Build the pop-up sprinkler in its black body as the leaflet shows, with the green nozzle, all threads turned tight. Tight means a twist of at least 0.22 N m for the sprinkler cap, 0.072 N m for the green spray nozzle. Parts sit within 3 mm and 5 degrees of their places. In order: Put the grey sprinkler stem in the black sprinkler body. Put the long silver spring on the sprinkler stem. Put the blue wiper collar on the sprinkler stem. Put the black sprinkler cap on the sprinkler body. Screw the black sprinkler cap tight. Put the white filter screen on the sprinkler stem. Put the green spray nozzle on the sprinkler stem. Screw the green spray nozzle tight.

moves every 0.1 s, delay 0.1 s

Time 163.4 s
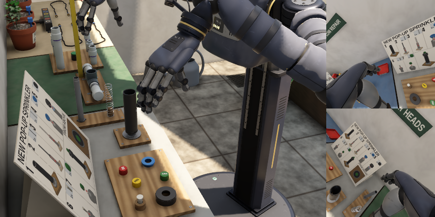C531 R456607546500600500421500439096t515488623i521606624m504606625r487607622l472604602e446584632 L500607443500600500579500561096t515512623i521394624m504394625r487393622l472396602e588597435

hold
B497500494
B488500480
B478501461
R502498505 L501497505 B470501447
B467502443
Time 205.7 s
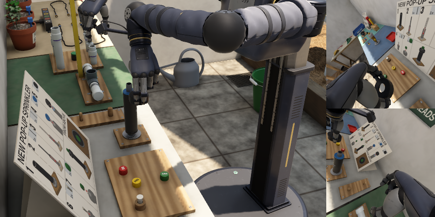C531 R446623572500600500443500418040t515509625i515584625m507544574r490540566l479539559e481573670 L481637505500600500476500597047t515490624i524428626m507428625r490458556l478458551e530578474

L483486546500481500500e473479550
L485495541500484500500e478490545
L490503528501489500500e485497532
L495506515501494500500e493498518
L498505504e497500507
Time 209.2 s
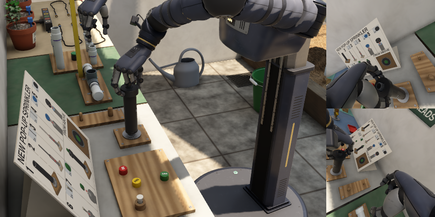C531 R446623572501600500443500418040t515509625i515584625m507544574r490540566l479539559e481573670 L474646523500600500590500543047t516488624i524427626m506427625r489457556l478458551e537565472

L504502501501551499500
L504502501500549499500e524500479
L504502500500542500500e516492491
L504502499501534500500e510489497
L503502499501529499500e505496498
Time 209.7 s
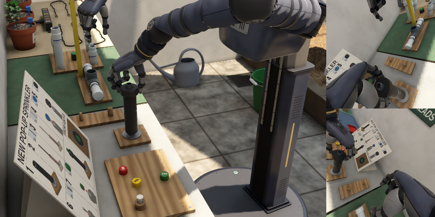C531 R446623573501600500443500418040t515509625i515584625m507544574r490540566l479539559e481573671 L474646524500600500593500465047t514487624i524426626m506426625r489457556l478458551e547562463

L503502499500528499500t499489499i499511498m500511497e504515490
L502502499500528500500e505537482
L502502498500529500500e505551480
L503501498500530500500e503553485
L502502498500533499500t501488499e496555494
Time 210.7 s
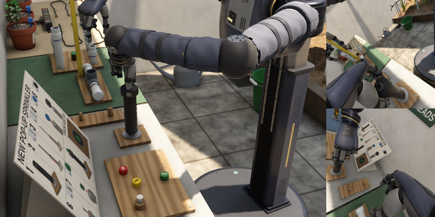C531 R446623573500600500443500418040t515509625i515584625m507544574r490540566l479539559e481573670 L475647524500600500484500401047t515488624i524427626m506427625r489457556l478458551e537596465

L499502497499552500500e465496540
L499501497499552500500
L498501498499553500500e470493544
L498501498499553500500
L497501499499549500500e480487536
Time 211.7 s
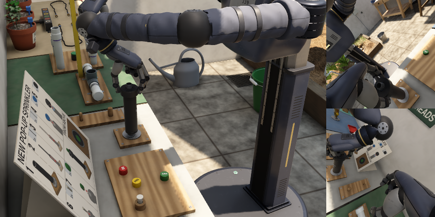C531 R447622572500600500443500418040t515509625i515584625m507544574r490540566l479539559e481574670 L475647523500600500400500498047t516488624i524427626m506426625r489457556l478458551e518590494

hold
Lt499493500i499506499m500506499
L497501500500499500500t500499500i500501500m500501500
L497501500500495500500t500501500i500499500m500499500
L497501500500490501500t500503500i500498500m500498500
L498501500500479501500t500504500i500497500m500498500
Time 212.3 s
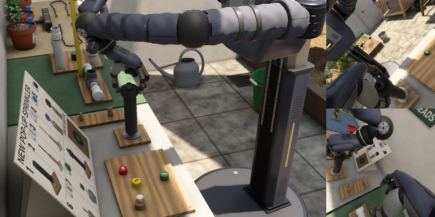C531 R446623572500600500443500418040t515509625i515584625m507544574r490540566l479539559e481574670 L475647524500600500400500491051t516489624i525423626m506423626r489457556l478458551e519590493

L499501500500467500500t500506500i499493500m500493500r500501501l500501501e508501483
L500501500500457500500t500502500i499491499m500492499r500500503
L500499499500451500500t500499500i499494499r500501504l500501504
L501499499500448500500i500498500m500499500r500502507l501501503e526504457
L501499499500447500500t499498500i500501500l501501506e531499455
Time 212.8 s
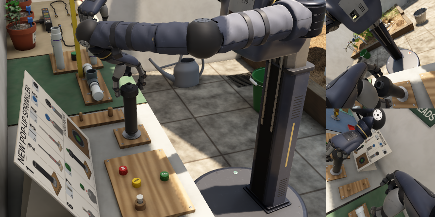C531 R446623572501600500443500418040t515509625i515584625m507544574r490540566l479539559e481573671 L474647524500600499435500424063t516492625i524414625m506415625r490459561l478460554e526592478

L501499500501447501500r500501505
Re500501500 L500500500501447501500l501501504e536492461
L500500500500448500500l500500502
L500499500500449500500l500500501
L501499500501453501500e526474482
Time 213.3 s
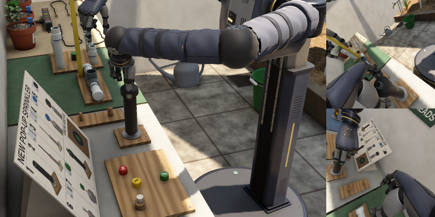C531 R446623572500600500443500418040t515509625i515584625m507544574r490540566l479539559e481574670 L474647523501600499525499403061t515491624i524415625m506416625r490460566l478461559e543587460

L501499500501458501500e519460492
L501499500500463501500
L500499501500468500500
L500500501501472500500
L500500500500474500500e498474512
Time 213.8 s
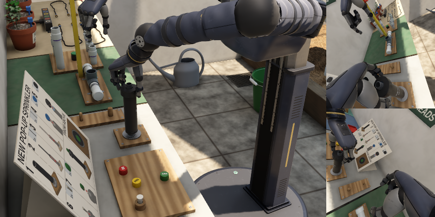C531 R446623572500600500443500418040t515509625i515584625m507544574r490540566l479539559e481573670 L474647524500600500579500438061t515491624i524415625m506416625r490460566l478461559e548566461

L501500500500473499500e498493504
L501500501500470499500e497514496
L499500500500466501500e495528493
L498500499500462501500e490530497
L499499500500456501500
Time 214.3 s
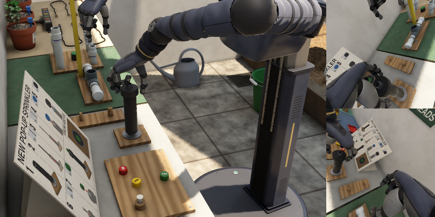C531 R446623572500600500443500418040t515509625i515584625m507544574r490540566l479539559e481573670 L475647523501600500600500491061t515491624i524415625m506416625r490460566l478461559e546572460

L499499501500451500500
L499500501499448500500e467500531
L499500501499447500500
L500500500499447500500e467503539
L501501500500447499500e471501539
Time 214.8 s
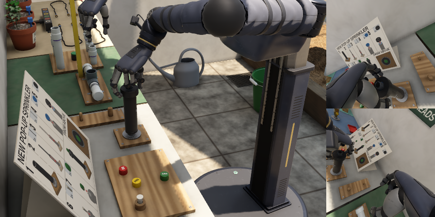C531 R446623573500600500443500418040t515509625i515584625m507544574r490540566l479539559e481573670 L474647524499600500566500575061t515491624i524415625m506416625r490460566l478461559e530575475

L501501500500447499500
L500500500500447499500e479508533
L500500501500448499500e483500533
L500500501500451500500e487497529
L500499500499460500500
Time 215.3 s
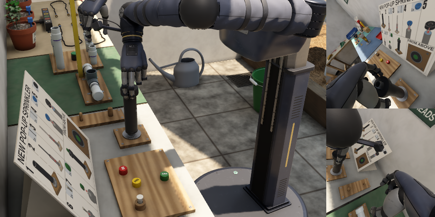C531 R446623572500600500443500418040t515509625i515584625m507544574r490540566l479539559e481573670 L474647524500600500477500597061t515491624i524415625m506416625r490460566l478461559e520576493

L500500500500471500500
L501500499500485500500
hold
L500500500
hold
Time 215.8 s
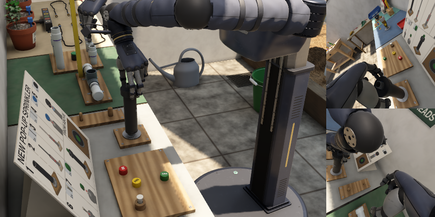C531 R446623572500600500443500418040t515509625i515584625m507544574r490540566l479539559e481573670 L474647524500600500452500588061t515491624i524415625m506416625r490460566l478461559e519579496

Lt500495500i500505500m500505500
hold
Li500505500m500505500
L500499500500502500500t500496500i500505500m500505500
L500499500500506500500t500496500i500505500m500505500
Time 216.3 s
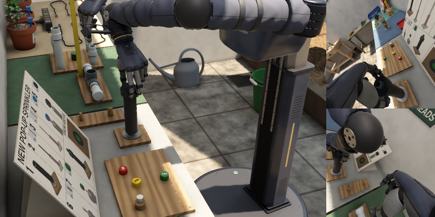C531 R446623572500600500443500418040t515509625i515584625m507544574r490540566l479539559e481573670 L474647524500600500453500588050t515486625i524421625m506421626r490460566l478461559e519579496

L500500500500516500500t500496500i499500500m500500499e503487499
L500500500500528500500i500502500m500502499
L500500500500540500500t501492499i500504500m500505499r500500498l501500498e510481487
L500500500501549500500t501488498i500507499m500508499r500500497
L500500500500553500500i499507499l501499497
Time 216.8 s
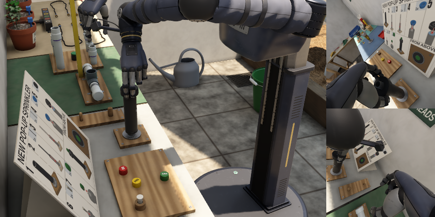C531 R446622573500600500443500418040t515509625i515584625m507544574r490540566l479539559e481573670 L474647524500600500509500600047t515484624i524422626m506422625r490460564l479461558e523571490

L500500500500554500500t501487498i499508499m500508498r500500497
L500500500500553500500r500500497l501500498
L500500500500553500500t500487498r500500497l500500498
L500500500500553500500r500500497l500500498e531497463
L500500501501554500500
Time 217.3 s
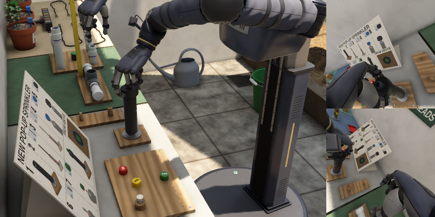C531 R446623572500600500443500418040t515509625i515584625m507544574r490540566l479539559e481574670 L474647523500600500588500548047t515485624i523423625m506423625r490460560l479460554e536568472

L501500501501554500500m500507499r500499497l500499498e532502468
L501500501501551500500
L501500500500542500500
L501500500500534500500r500499499l500499498e511497493
L500500500500530499500
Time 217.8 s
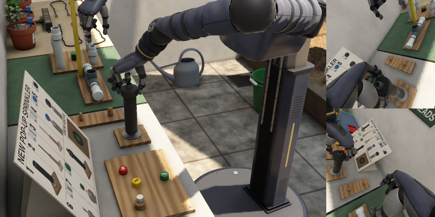C531 R446623572500600500443500418040t515509625i515584625m507544574r490540566l479539559e481573670 L474647523500600499594500466047t515484624i524423625m506423625r490459557l478459552e548567461

L500500500501529499500
L500500500501528500500r500499499e502510495
L500500500500528500500
L500500501499529500500
L500500501500533500500
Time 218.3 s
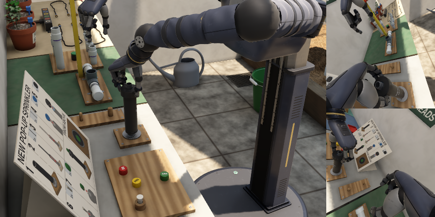C531 R446623572500600500443500418040t515509625i515584625m507544574r490540566l479539559e481573670 L474648524500600499565499424047t515485624i523423625m506423625r490458556l478458551e548576458

L500500500500539500500
L500500500500543500500e482528510
L500500500500548500500
L500500500500552500500e469516527
L500500500500554500500
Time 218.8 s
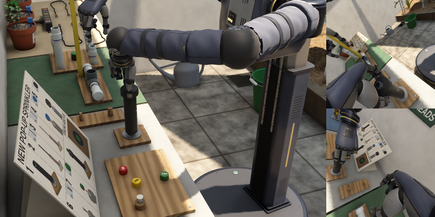C531 R446622572500600500443500418040t515509625i515584625m507544574r490540566l479539559e481573670 L474648524500600500490500401047t515485624i524423625m506424625r490458556l478458551e538590465

L500500500500554500500e464505540
L500500500499554500500
L500500500499554501500e470498544
L500500500499555501500
L500500500498552500500e481495538
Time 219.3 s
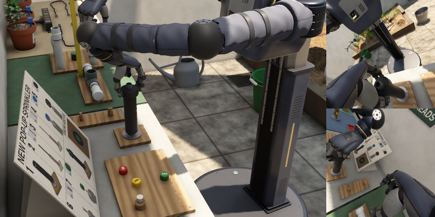C531 R446623572500600500443500418040t515509625i515584625m507544574r490540566l479539559e481574670 L474648524500600502411500454047t516485624i524423625m506424625r490458556l478458551e522592486

L500500500498542500500t498486498i500507499r500499500
L499500500498530500500
L500499500499515501500
L500499500499505501500
hold
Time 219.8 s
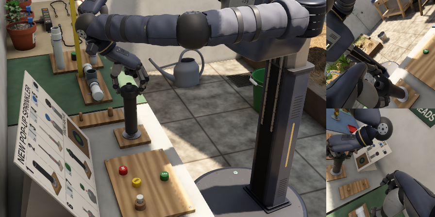C531 R446623572500600500443500418040t515509625i515584625m507544574r490540566l479539559e481573670 L475648524501600501400501498047t515485624i524423625m506424626r490457556l478458551e518591494

hold
Lt499491499i499504499m500504499
L499500500499499501500t500498500i500501500m500501500
Re500500500 L499500500499496500500t500501500i500499500m500499500e500497500
L500499500500490500500t500503500i500498500m500498500e502498496
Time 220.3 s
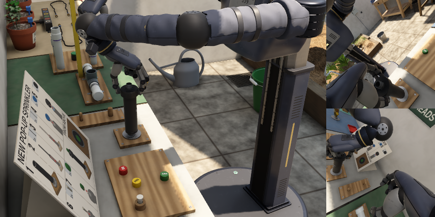C531 R446623572500600500443500418040t515509625i515584625m507544574r490540566l479539559e481573670 L474648524500600500400500495049t515486624i525422626m506422626r490457556l478458551e518590494

L500500500500479500500t500504500i500497500m500497500
L500500500500467500500t500505500i500495500m500494500r500501501l500500501
L500500499500457500500t500503500i500495500r500502503l500501503e513503471
L501500499500451500500l501503504
L501500499500449500500i499499500r500501506l500501504e526501458
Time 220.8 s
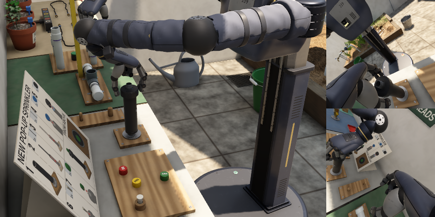C531 R446622572500600500443500418040t515509625i515584625m507544574r490540566l479539559e481573670 L474648524500600499422500437060t515491624i524416625m506416626r490459559l478460553e524592483

L501501500500448500500r500501505l500500502
L500499500500447501500r500501504l500500502e534496457
L501500500501447501500r500500502
R501500500 L501500499501447501500r500500502l501500502e536485466
L501500500501449501500r500500502
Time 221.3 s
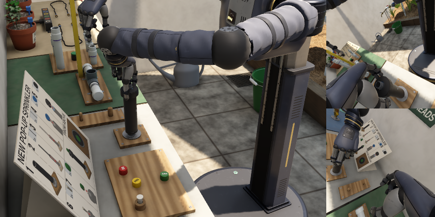C531 R446623572500600500443500418040t515509625i515584625m507544574r490540566l479539559e481573670 L474648523500600499507499400060t515491624i524416625m506416626r490460565l478460557e540589462

L500499500500453501500l500500502
L500499501500458500500e517462493
L501500501501463500500
L501500501500469500500l501500501e503456510
L500500501500473500500
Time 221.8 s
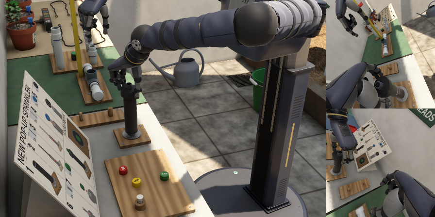C531 R446623572500600500443500418040t515509625i515584625m507544574r490540566l479539559e481573670 L474648524500600500572500431060t515491624i524416625m506416626r490460566l478461559e548570459

L500499500500474500500e496464518
L501500500500474500500e498483509
L501501500500471500500e498508498
L500500500500468500500e497526491
L498499499501465501500e492526496
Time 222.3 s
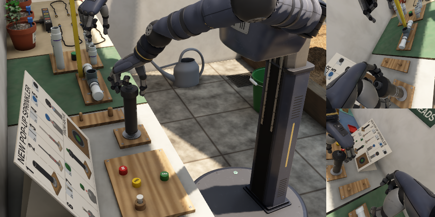C531 R446623572500600500443500418040t515509625i515584625m507544574r490540566l479539559e481574670 L475648524501600500597499475060t515491624i524416625m506416626r490460566l479460559e547566462

L498499499500458501500
L499500501500451500500
L500500502500448500500e468499531
L500500501500447500500
L500499500499447500500e468502538
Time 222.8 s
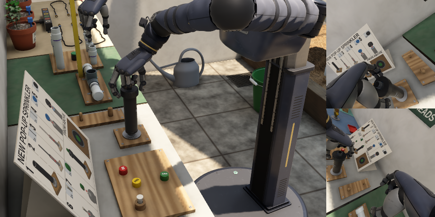C531 R446623573500600500443500418040t515509625i515584625m507544574r490540566l479539559e481573670 L474648524499600501582500558060t515491624i524416625m506416626r490460566l479460559e534570473

L501501500500447499500
L500501500500447499500e475506536
L500501500500447499500e478505536
L500500501500448499500
L501500501500450499500e485511526
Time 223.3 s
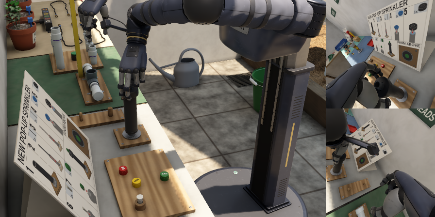C531 R446623573500600500443500418040t515509625i515584625m507544574r490540566l479539559e481573670 L474648524500600500498500600060t515491624i524416625m506416626r490460566l479460559e522574490

L501500500500458500500
L500500500500468500500e493517509
L500500500500483500500
L500500500500494500500
hold
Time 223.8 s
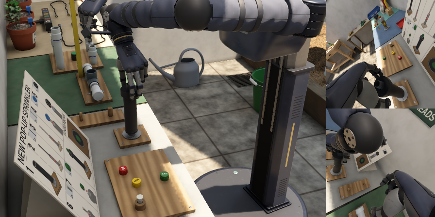C531 R446623572500600500443500418040t515509625i515584625m507544574r490540566l479539559e481573670 L474648524500600500452500588060t515491624i524416625m506416626r490460566l479460559e519580495

L501500500
Lt500495500i500504500m500505500
L500500499i500505500
L500500499500501500500t500495500i500505500m500505500
L500500500500502500500t500496500i500505500m500506500
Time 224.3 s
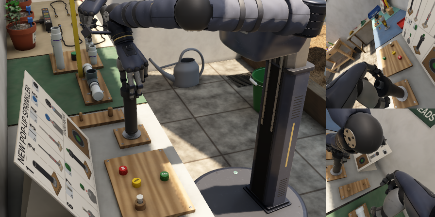C531 R446623572500600500443500418040t515509625i515584625m507544574r490540566l479539559e481573670 L474648524500600500452500588051t515487624i524420625m506420626r490460566l479460559e519580495

L500500500500505500500t500496500i500505500m500506500
L500500501500514500500t500499500i500501500m500501499e502490499
L500500501500525500500t500495500i500502500m500503499r500500499l500500499e505481497
L500500500500538500500t500489499i500505499m500505498r500500497l500500497
L500500500500548500500t501487498i499507499m500507498
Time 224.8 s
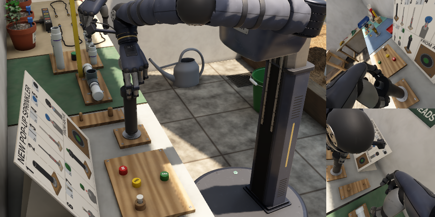C531 R446623572500600500443500418040t515509625i515584625m507544574r490540566l479539559e481573670 L474648524500600500486500599048t515484625i524421626m506422626r490460565l479460558e521574493

L500500500500552500500t501489498r500500497l501500497
L500500500500553500500t501488498i499508499m500508498r500500497
L500500500500554500500i500508499r500500497l500500498
L500500500500554500500r500500497l500500498
L500500501500553500500e529496465
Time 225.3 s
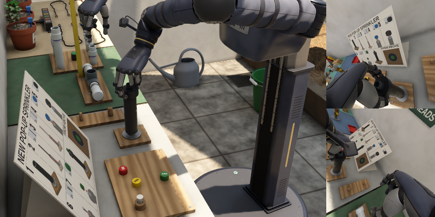C531 R446623572500600500443500418040t515509625i515584625m507544574r490540566l479539559e481573670 L474648523500600500575500567047t515484624i524422625m506423625r491460560l479460554e532569476

L500500501501553500500r500499497l500499498
L500500501501554500500e532500468
L500500501500552500500
L501500501500544500500t501487498r499499499l500499499
L501500501501535500500
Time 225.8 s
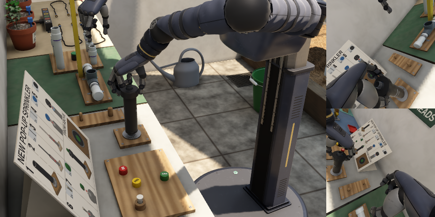C531 R446623572500600500443500418040t515509625i515584625m507544574r490540566l479539559e481573670 L474648523500600499598499480047t515484624i524422625m506423625r490459557l479459552e546568461

L501500501501531500500
L501500501500530500500r500499499
L500500501500529500500e501505498
L500499501500528500500
L500499501500528500500
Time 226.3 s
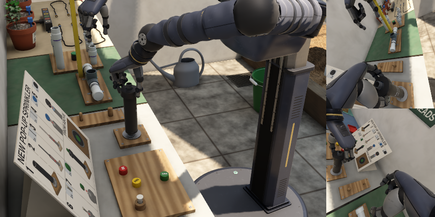C531 R446623572500600500443500418040t515509625i515584625m507544574r490540566l479539559e481574670 L474648524500600500574499433047t515485624i524423625m506423625r490458556l478458551e548571459

L501500500500531500500
L501499500500536500500e491533500
L501499500500541500500
L500500501500546500500e477525516
L500500500500551500500
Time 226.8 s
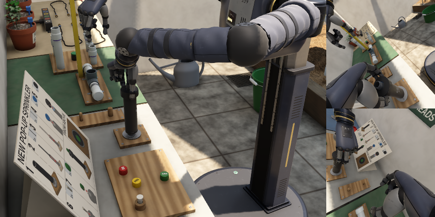C531 R446623572500600500443500418040t515509625i515584625m507544574r490540566l479539559e481573670 L474648524500600500515499401047t515485624i524423625m506423625r490458556l478458551e542588461

L501499500500554500500e466511533
L501500500500555500500
L500500500500554500500e466501542
L500499500500554500500
L500499500499554500500
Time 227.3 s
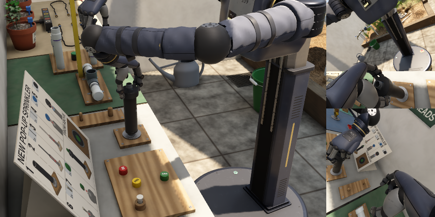C531 R446623572500600500443500418040t515509625i515584625m507544574r490540566l479539559e481573670 L474648524500600501426501433047t516485624i524423625m506423625r490458556l478458551e525592481

L500500500499553500500e479496540
L500499500499545500500
L500499500499534501500
L500499499499519501500t498486498m501506499r500499499
L500499499499508500500
